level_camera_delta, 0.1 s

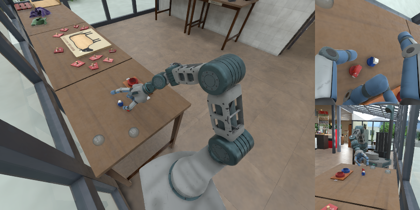R -177 568 467, -75 66 6, 8 0 100, 67, tips 0 -43 158, 93 0 158, 0 43 157, 24 0 98. Base. Camera 651, 0 79 61, 100 0 0

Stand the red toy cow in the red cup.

R500505500500500500501t500500500i500500500m500500500r500500501 B500500500
